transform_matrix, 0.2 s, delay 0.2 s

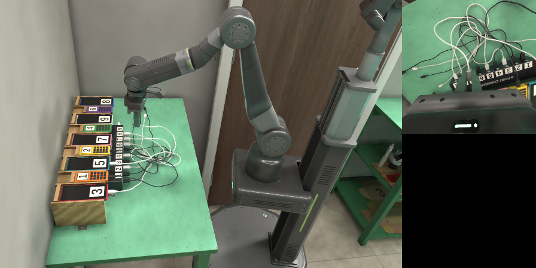R 568 -22 138, 0 0 -100, 0 100 0, 10. Camera 335 990 895, -1 -79 -61, -99 -7 11
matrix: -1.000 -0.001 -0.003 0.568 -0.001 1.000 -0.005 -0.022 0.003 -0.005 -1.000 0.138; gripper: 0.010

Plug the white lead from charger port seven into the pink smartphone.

matrix: -0.973 -0.232 -0.004 0.597 -0.232 0.973 0.003 0.046 0.003 0.004 -1.000 0.125; gripper: 0.000
